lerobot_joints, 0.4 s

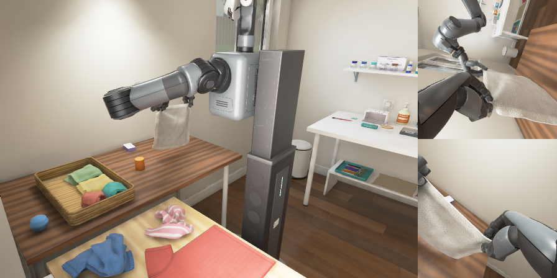R joints 28 49 -41 133 25 -94 66, 505 -128 1020, -1 0 -100, 100 -4 -1, 1, tips 16 39 122, 24 56 124, 6 58 124, -13 52 121. L joints 28 73 -41 134 76 -27 -52, 514 77 1032, 61 -27 -74, 16 96 -21, 0, tips 16 -42 121, 24 -58 124, 6 -58 124, -13 -53 120. Torso joints 712. Base. Camera -560 910 1378, 61 -70 -36, -75 -66 2
{"right_j1.pos": 28.5, "right_j2.pos": 48.7, "right_j3.pos": -41.0, "right_j4.pos": 133.4, "right_j5.pos": 24.8, "right_j6.pos": -94.4, "right_j7.pos": 65.8, "right_grip.pos": 1, "right_thumb_x.pos": 16.1, "right_thumb_y.pos": 39.2, "right_thumb_z.pos": 122.4, "right_index_x.pos": 24.3, "right_index_y.pos": 55.8, "right_index_z.pos": 123.9, "right_middle_x.pos": 5.6, "right_middle_y.pos": 57.6, "right_middle_z.pos": 123.7, "right_ring_x.pos": -13.0, "right_ring_y.pos": 52.3, "right_ring_z.pos": 120.8, "left_j1.pos": 27.7, "left_j2.pos": 73.1, "left_j3.pos": -41.1, "left_j4.pos": 133.7, "left_j5.pos": 76.3, "left_j6.pos": -27.3, "left_j7.pos": -51.9, "left_grip.pos": 0, "left_thumb_x.pos": 16.4, "left_thumb_y.pos": -42.2, "left_thumb_z.pos": 121.4, "left_index_x.pos": 24.5, "left_index_y.pos": -57.8, "left_index_z.pos": 124.0, "left_middle_x.pos": 5.6, "left_middle_y.pos": -57.8, "left_middle_z.pos": 123.9, "left_ring_x.pos": -13.1, "left_ring_y.pos": -53.4, "left_ring_z.pos": 120.5, "t1.pos": 712.0, "forward.pos": 0.0, "left.pos": 0.0, "turn_left.pos": 0.0}

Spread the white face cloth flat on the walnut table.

{"right_j1.pos": 28.5, "right_j2.pos": 48.7, "right_j3.pos": -40.8, "right_j4.pos": 133.4, "right_j5.pos": 24.9, "right_j6.pos": -94.4, "right_j7.pos": 65.7, "right_grip.pos": 0, "right_thumb_x.pos": 18.1, "right_thumb_y.pos": 49.3, "right_thumb_z.pos": 119.0, "right_index_x.pos": 23.3, "right_index_y.pos": 48.3, "right_index_z.pos": 121.2, "right_middle_x.pos": 5.6, "right_middle_y.pos": 54.9, "right_middle_z.pos": 122.6, "right_ring_x.pos": -13.5, "right_ring_y.pos": 52.8, "right_ring_z.pos": 120.8, "left_j1.pos": 27.9, "left_j2.pos": 73.0, "left_j3.pos": -41.1, "left_j4.pos": 133.7, "left_j5.pos": 76.3, "left_j6.pos": -27.6, "left_j7.pos": -51.8, "left_grip.pos": 0, "left_thumb_x.pos": 18.5, "left_thumb_y.pos": -50.2, "left_thumb_z.pos": 118.4, "left_index_x.pos": 23.5, "left_index_y.pos": -52.3, "left_index_z.pos": 121.6, "left_middle_x.pos": 5.6, "left_middle_y.pos": -54.8, "left_middle_z.pos": 122.7, "left_ring_x.pos": -13.2, "left_ring_y.pos": -53.3, "left_ring_z.pos": 120.5, "t1.pos": 712.1, "forward.pos": 0.0, "left.pos": 0.0, "turn_left.pos": 0.0}
